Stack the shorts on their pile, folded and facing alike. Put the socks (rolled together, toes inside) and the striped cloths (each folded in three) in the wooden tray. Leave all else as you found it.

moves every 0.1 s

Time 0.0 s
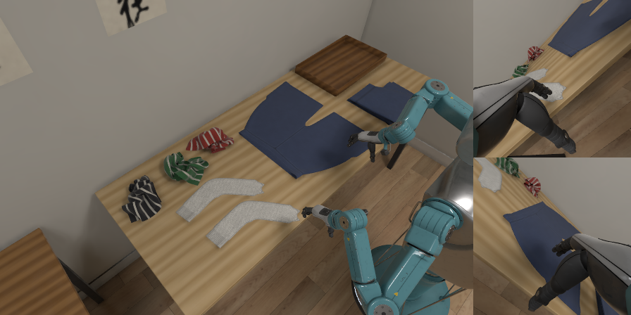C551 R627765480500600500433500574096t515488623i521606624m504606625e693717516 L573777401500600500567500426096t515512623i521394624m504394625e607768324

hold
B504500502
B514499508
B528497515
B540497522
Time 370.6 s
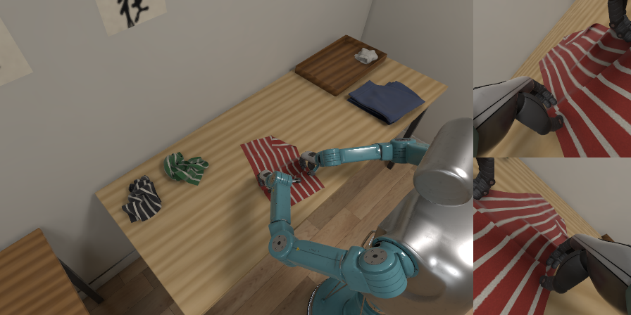C551 R573798481500600500453500588025t515524623i521562624m504565624e659744464 L528797456500600501547501412028t516470622i521430624m504425624e536742361

Rt500496501i500505501m500503501 Lt500504502i500499501m500501501
Rt500494501i501512501m500510501 Lt499511502i500494501m500498501
Rt500493501i501514501m500512501 Lt499513502i500493501m500496501
Rt500492501m500511501 Lt499512501i501492501
Rt500492500i500507500m500509500 Lt500510501i501494501m500497501
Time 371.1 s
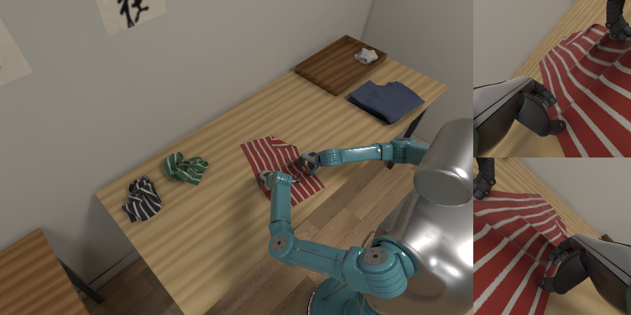C551 R573798481500600501453499588042t515519624i521576625m504576625e659744464 L528797456500600501547501412043t515481624i521424625m504423625e536742361

Rt500493500i500505500 Lt500508500i501495500m500498501
Rt500494500i500502500m500505500 Lt500506500i500496500m500498501
Rt500501500i500499500m500501500 Lt500499500i499500500m500499500
Rt500509500i500494500m500497500 Lt501490499i500506500m500502500
Rt501517498i499490499m500494500 Lt501482498i500511499m500504500
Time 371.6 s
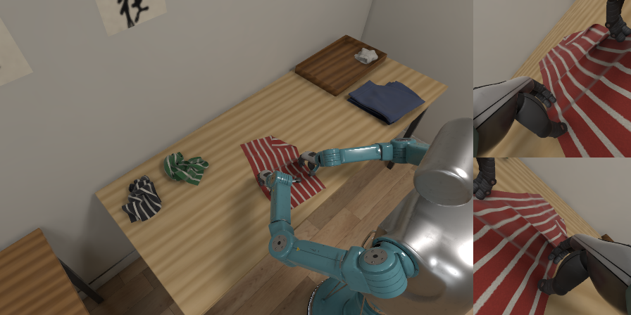C551 R573798480500600501453499588043t515519624i521576625m504579625e659744464 L528797456500600501547501412043t515482624i521424625m504423625e536742361

Rt502521496i499488498m500493499 Lt502477496i500514498m500506499
Rt502518496i500489498m500493499 Lt501482496i499512498m500507499
Rm500494500 Lm500506499
Rt499501500i500497500 Lt499499501i500503500
Rt499498502m500497501 Lt499504503i500500501m500502501
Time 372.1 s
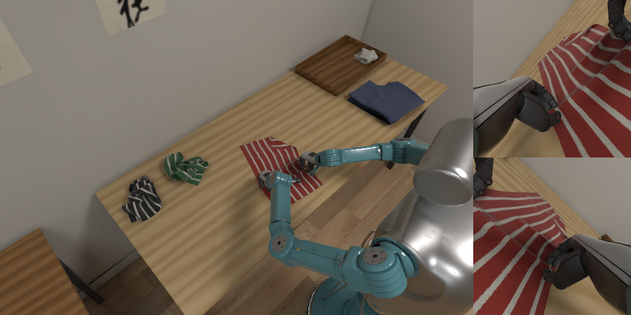C551 R573798481500600501453499588014t517538621i521564624m504570624e659744464 L528798456500600500547501412013t516463621i521437624m504432624e536742361

Rt499495503i500501501 Lt499506503i500499501
Rt500501501i500498500m500497500 Lm500501501
Rt500501500 Lm500502501
Rt500506498i500495499m500496499 Lt500498499i500502500m500503500
hold
Rt500509497i500494498m500495499 Lt501493498i500505499m500503499
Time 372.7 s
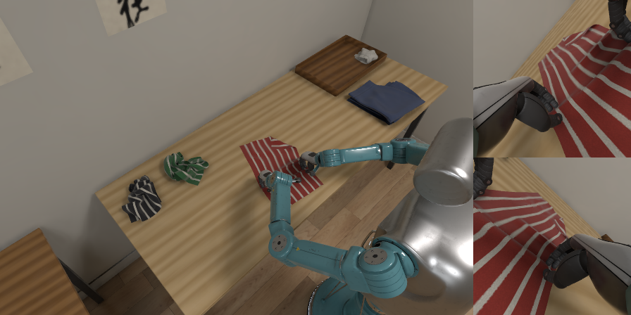C551 R573798481500600501453499588009t516539621i521561624m504565623e659744464 L528797456500600501547501412014t516465623i520438624m504435624e536742361

Rt501509497i500493498 Lt501488497i500508498m500504499
Lt501488496i500509497m500504499
Rt501507498m500498500 Lt501490497m500504500
Ri499493498m500498500 Lt500492497i500506498m500503500
Rt502507498m500498500
Ri499492498m500498500 Lt500491497i500507498m500503499
Rt502507498m500498500 Li500508498
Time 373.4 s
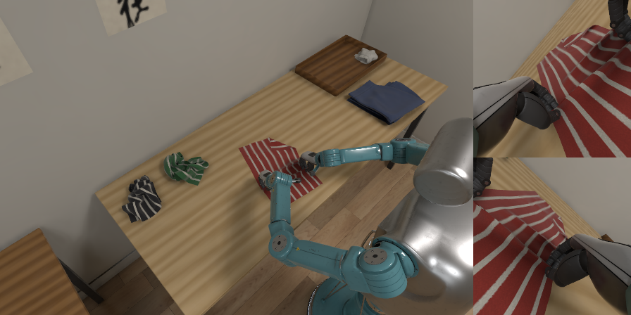C551 R573798481500600501453499588001t515544620i521560624m504561623e659744464 L528798456500600500547500412002t517458621i521442623m504440623e536742361

Rt502508498i500491498m500497500 Lm500503499
Rt502508497
Rt503509497i500491497m500497499 Lt501490496i499508497m500504499
Ri499490497m500496499
Li499509497
Rt503510496
R501503500499500499500t503511496
Rm500496499 Lt501489496
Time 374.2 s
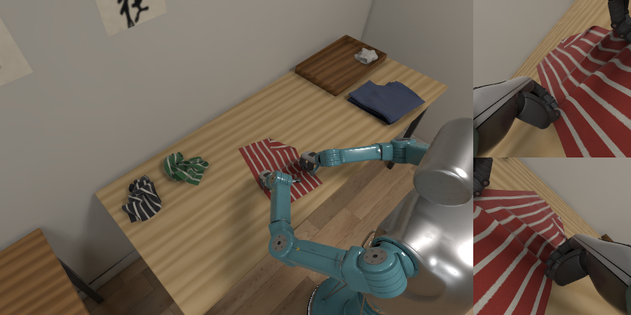C551 R573798481500600501453499588000t514543621i521558624m504559624e659744464 L528797456500600500547500412001t516458622i520443624m504442624e536742361

hold
hold
R501503501506500502500i500489497 L499502500505500503500m500504499
R501502502512500506500i500490496 L499501501511500507500e498509484
R500501502515500507500t502506498i500493498m500498499 L500501501515500508500t500494498i500506498m500502499
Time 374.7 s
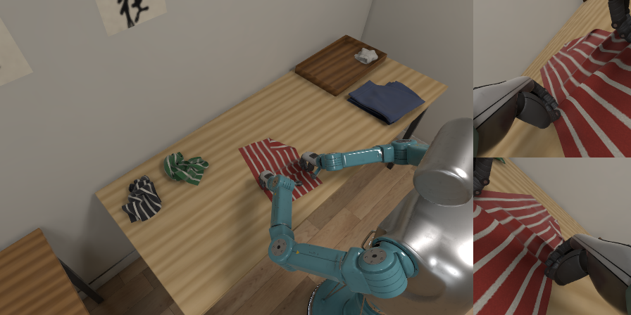C551 R573798481495599511454488588000t515543622i521558625m504559624e660746463 L528797457494599511546512412000t516458622i520443624m504442624e536744358

R500500502514500507500t501497501i500499499m500501500e506505497 L500500501514500507500t499503501i501500500m500499500
R499500502509500505500t501488503i500505501m500505501 L499500501509500504500t499509502i501496501m500497501
R499499504i500504501m500503501 L499500501t499511502i501494501m500496501
R498500504t500483502i500509501m500507501 L499500502t499512502m500496501
R498501503t500488501i500502500m500501500 L499501502t499512502m500497500
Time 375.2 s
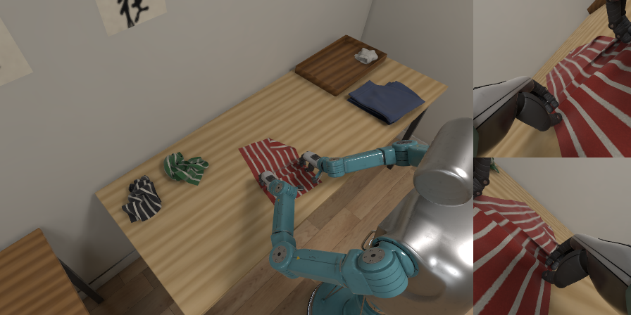C551 R572797484489597522455475586016t515533624i521564626m504564625e662747463 L527797458489597521545524414014t515466623i521437625m504437625e537747354

R499501503t500483501i500506500m500506500 Lt499512502i500498500m500498500
R499501503t500488501i500501500m500501500 L499502501t500513502i500498500m500497500
R499502503t500484500i500507500m500507500 L499502501
R498502503t500488500i500503500m500503500 Lt500512501i500497500m500497500
R499502503t500484500i500508500m500508500 L499503500t500511501
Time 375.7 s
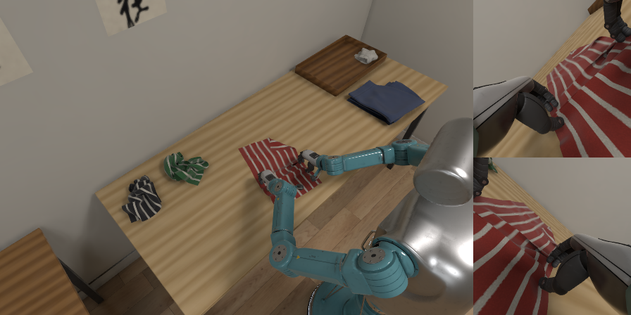C551 R571796485489597522455476586035t515520623i521570626m504570625e661746463 L527796459489597521545524414025t515474624i522434625m504434625e537747355

R499502503499500499500t500485500i500507500m500507500 L499503501499500500500
R499504502495500497500t501486500 L499504501495500498500
R499506502491500495500t500490500 L499506501491500496500t500506501
R499506502489500494500t500495501i500498500m500499500 L498506501489500494500t500505501
R499507502489500494500t500507500i499494499m500497499 L499506501488500494500t500504501
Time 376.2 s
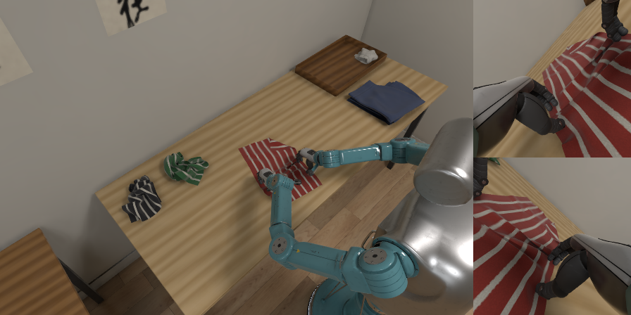C551 R571797486496599509454490588050t515510624i521575626m504576625e658744464 L526796459495599510546511412029t515477625i522433625m504433625e536744360

R500507502489500494500t501517499i499490498m500494499 L499506501488500494500t500502500
R500506502489500494500t501523497i499488497m500493498 L499506501489500494500t501494499i499503500m500502500
Rt501517498i500492498m500495499 L499505501493500496500t501488497i499507498m501504499
R500504500t500506499i500496500m500496500 Lt501485497i499508498
Rt500498501m500498501 L501504498498500500500t501490498m500503499
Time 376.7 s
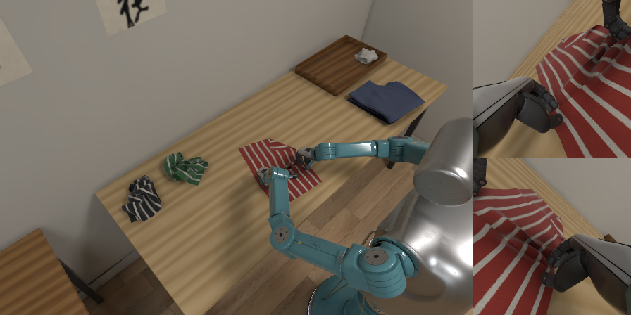C551 R571798486501600498454502589020t516530622i521563623m504567623e655742465 L526797460501600498547497412012t516465622i521439623m505437624e538739367

Rt500496502i500500502 Lt500497500i500501500m500501500
Rt500496501m500499501 Lt500503501m500500501
Rt500498501 Li500499501m500500501
Rm500499501 Lt499504501
Rt500499501 Li500498501
Rm500499501 Lm500500501
R501504499500500500500 L500503499501500500500t500501501
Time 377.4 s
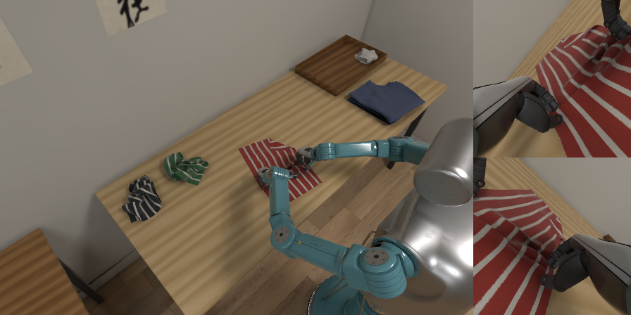C551 R570797487501600499454502589023t516526624i520563624m504565625e655742465 L526797460501600497547497412014t515468623i520440624m504438624e538739367

R501503499505500502500m500499501 L499502500506500503500t500503501i501496501m500498501
R501502499510500504500 L499501500510500506500t500505501i501494501m500496501
R501500500513500506500i501500501e509504499 L500500499513500507500t500506501i500493501m500494501
R500499501514500507500m500499500 L500500500514500507500i500496500
R500499501514500507500 L499500500514500507500t499505500i500497500m500497500e500512482
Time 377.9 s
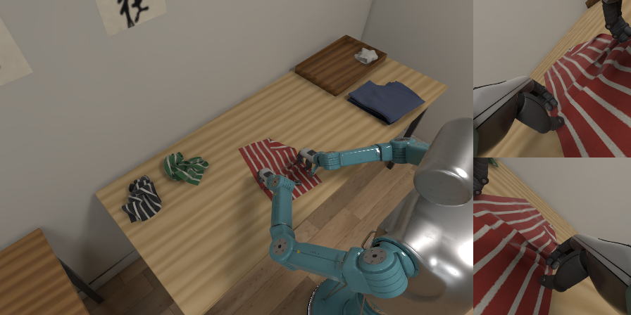C551 R570796487491598518455480587023t516525624i521563626m504564625e658744464 L526796461490598517546520413026t515473624i521433625m504432626e537744359

R500499500514500507500i500506500m500504500 L500500500514500507500t499505500i500498500m500498500
R500498501514500507500t499493500i500512500m500510500 L500500500514500507500
R500498499513500506500t499498500i500505500m500504500 L500500500513500506500t500505500i500497500m500497500
R503499494t499493500i500506500m500507500 L501501497507500504500t500505500
R506500488501500501500t500496500i500502500m500502500 L503502494501500501500t501506500i500496500m500496500
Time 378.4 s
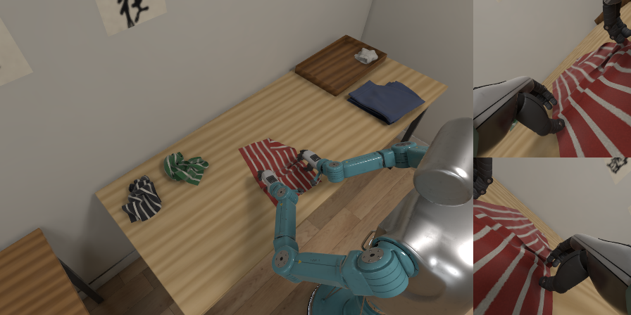C551 R571795486482592536457460581036t515521624i521572626m504572625e661748461 L526795460481592535543539419033t515477624i521429625m504429625e539751352

R507500487498500500500t500489500i500508500m500508500 L503501493t501508501m500497500
R507501486498500499500t500494500i500502500m500502500 L504501492498500499500t501509501i500496501m500496500
R507501486498500498500t500489500i500506500m500506500 L504501492498500499500t500510501m500497500
R507501485498500498500t500493500i500502500m500502500 L504502492497500499500t500509500i500497500m500497500
R508501485498500499500t501489500i500506500m500506500e504501501 L503502492497500499500t500510500i500497500m500497500
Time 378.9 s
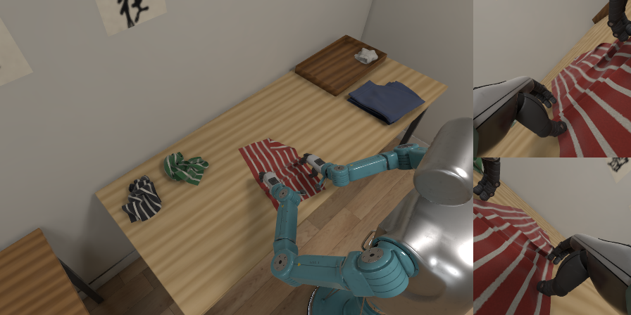C551 R575795478484593532457464583050t515514624i521579626m504579625e664749461 L528794457483593532543536417045t515484624i521424626m504424626e538751349

R507502488497500499500t501492500i500502500m500502500 L503502493497500498500
R503501495494500497500t501490500i500504500m500504500 L501501497495500497500t500510500i500496500m500496500
R499500502492500495500 L499500501492500496500
R497499506492500495500t500492500i500503500m500503500 L498499503491500496500t500509500i500496500m500496500
R496497506492500496500i500503500m500503500 L499497503491500496500i500496500m500496500e494487514
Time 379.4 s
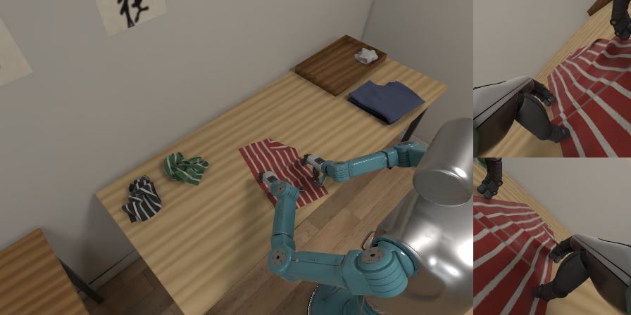C551 R575795477490597521455476586065t516503624i521583626m504584625e664748462 L528794456489597520545523414061t515495624i521419626m504419626e536748351

R497496506492500496500t499502500 L499496504492500496500t500502500i500496500m500496500
R497497506491500496500t500504500i500502500m500502500 L498496504492500496500t500498500i500496500m500496500
R497497506491500496500t500505500 L498497504492500495500t500497500m500497500
R497497505492500496500 L498496503492500496500t500497500
L499497502495500497500
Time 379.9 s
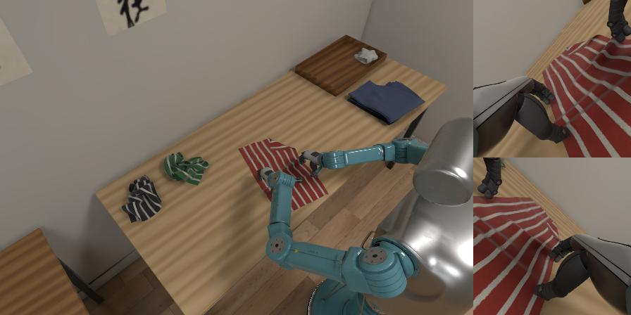C551 R574793480497600507454493588064t516507624i522586626m504586625e661745464 L528792457496600507546508412064t515494624i521414626m504414625e534742359

hold
R500500500
hold
Lt500499500i500499500m500501500
R500502501499500500500 L501503499499499500500t500497500i500500499
R500505501498499499500t500501500m500499500 L502506497498498499500t500493500i500503500m500502500
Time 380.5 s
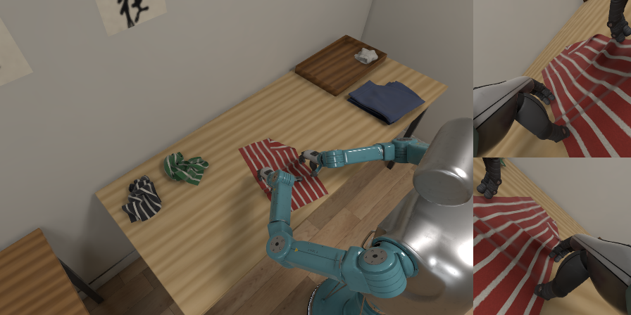C551 R574793480497600506454494588064t516507624i522586626m504586625e660744464 L528793457497600505547506412062t516492624i521414625m504415626e534741360

R500508501497498498500i500499500 L503508496498498499500t500499500i500499500m500501500
R500508501497498499500t500502500i500501500 L503508496497498499500t500494500i500504500m500503499
R500508501497498499500t500504500i500499500 L503508495497498499500t499500500i500502500m500502500
R500508501497498499500t499502500i500501500 L503508495497498498500t500495500i500503500
R499506501498498499500t499503500i500496500m500497500 L502507497t500499500i500502500m500502500
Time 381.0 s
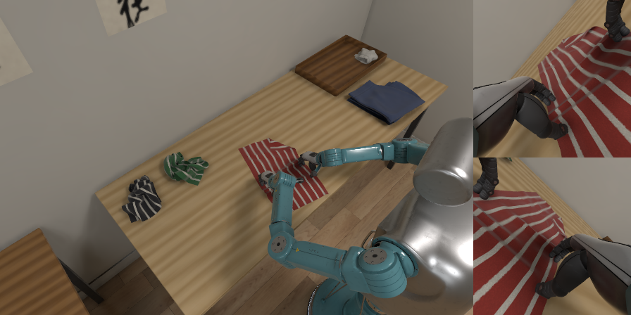C551 R574797480500600501450499587060t516510624i522586626m504585625e660745464 L530797455499600501550501414055t515487624i521418625m504417625e536743360

R499503502t500503500i500499500m500499500 L500503501t500496500i500503500
R499502502t501511500i499494500m500497500 L499502502t500490499i500507499m500504499
R498502503t501519498i499489499m501494499 L498502503t501483497i500512498m500506499
R498502503t501521497i499487498m501493499 L498501503t501481496i500513498m500508499
R499502503t501518496i500488498m500491499 L498501503t501485497i500511499m500508500
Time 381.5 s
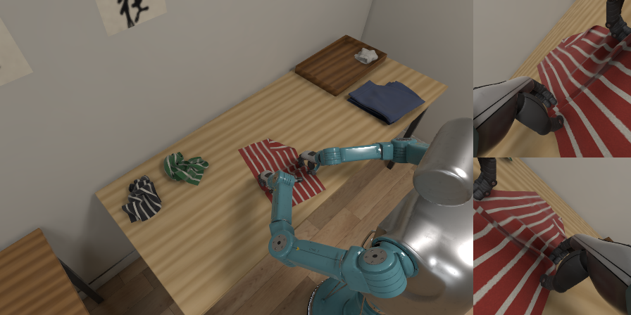C551 R573798482500600500450500586031t516529622i521573624m504577624e659744464 L529797456500600500551500414026t516469621i521431624m504425624e536742361

R499502502t501513497i500490498m500491499 L499501502t501490498i500509499m500507500
R498501503i500492499m500492500 L499500502t500493499i500507499m500506500
R498501503t500506499i500493499m500493500 L499500503t500494499i499506499m500506499
R498501503t500503500i500496500m500495500 L498501503t500497500m500505500
R499501502t500504500i500496500m500495500 L498500503t500496500i500504500m500505500
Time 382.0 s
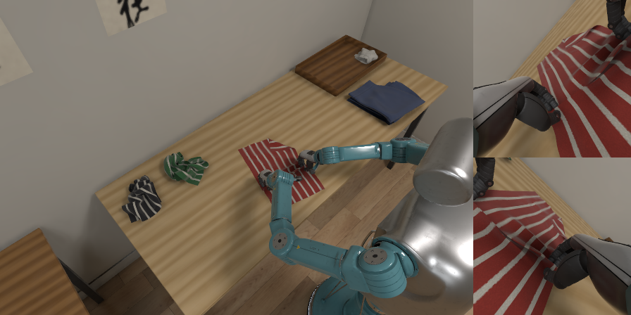C551 R572798483500600500450500586008t517540620i521562623m504566623e659744464 L528798457500600500551500414008t517460620i520440623m504434623e537742363

R499500503 L498500503t500499500i500502500
R499500503t500505499i500495499m500496500 L498500503t500494498i500505499m500504499
R498501503m500496500 L498500503t500495499m500504500
R498501503t500506499i500495499m500496500 L499500503t500493498i500505499
R498501504i500495499 L499501503t500493498i500505499m500503500
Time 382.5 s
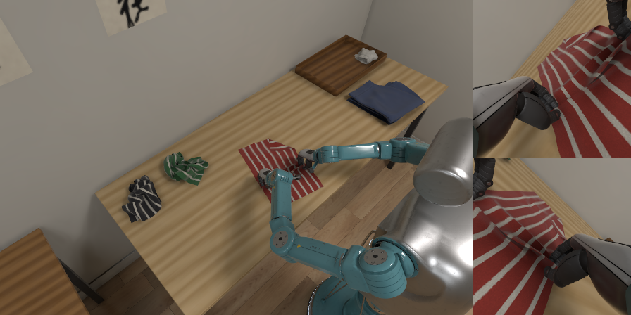C551 R571798484500600500450500586002t517543620i521559623m504560624e658744464 L528797458500600500550500414002t516457621i521442623m504439624e537741364

R499501504t500507498i500494499m500497499 L498501503i500507498m500503499
R499501503t500508497i500493498m500496499 L498501503t501492497m500503499
R499501502i500492498 Li500507498m500503499
L499501501
Rt500509497m500497499 Lt501491497i499507498m500503499
Li499508498
